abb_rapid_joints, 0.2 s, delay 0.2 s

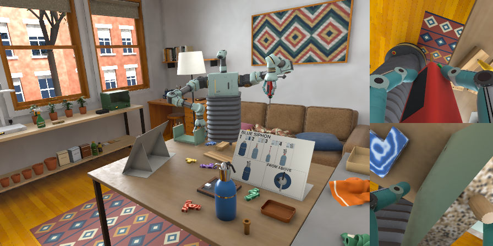R joints 72 39 -103 114 -138 88 -13, 388 -168 61, 0 1 -100, -40 -92 -1, 70, tips 0 -43 146, 37 21 147, -37 21 147. L joints 126 62 -108 99 -117 128 11, 423 390 419, 0 1 -100, 94 34 0, 38, tips 0 24 144, 18 -21 144, -30 -3 144. Torso joints 411. Base. Camera 2322 216 705, -93 -25 -26, -24 97 -7
T_ROB_R: MoveAbsJ [72.4,39.4,-103.2,114.4,-138.4,87.9,-12.7], vmax, fine, tool0;
T_ROB_R: g_MoveTo 69.7;
T_ROB_R: Set_thumb [0.0,-42.9,146.4];
T_ROB_R: Set_index [37.1,21.4,146.6];
T_ROB_R: Set_middle [-37.1,21.4,146.6];
T_ROB_L: MoveAbsJ [126.4,61.9,-108.1,99.2,-117.0,128.2,10.5], vmax, fine, tool0;
T_ROB_L: g_MoveTo 38.0;
T_ROB_L: Set_thumb [0.0,23.6,144.3];
T_ROB_L: Set_index [18.0,-21.0,144.5];
T_ROB_L: Set_middle [-29.6,-2.5,144.2];
Set_torso [410.5];
Set_base [0.0,0.0,0.0];

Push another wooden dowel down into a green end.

T_ROB_R: MoveAbsJ [69.4,38.4,-104.0,111.0,-139.6,85.4,-13.0], vmax, fine, tool0;
T_ROB_R: g_MoveTo 70.1;
T_ROB_R: Set_thumb [0.0,-43.0,146.3];
T_ROB_R: Set_index [36.8,21.0,146.4];
T_ROB_R: Set_middle [-36.9,21.3,146.4];
T_ROB_L: MoveAbsJ [126.2,61.5,-108.1,98.6,-116.9,128.1,10.3], vmax, fine, tool0;
T_ROB_L: g_MoveTo 23.1;
T_ROB_L: Set_thumb [0.0,-12.5,120.2];
T_ROB_L: Set_index [-22.0,10.0,104.5];
T_ROB_L: Set_middle [21.4,14.4,102.2];
Set_base [0.0,-0.1,0.0];
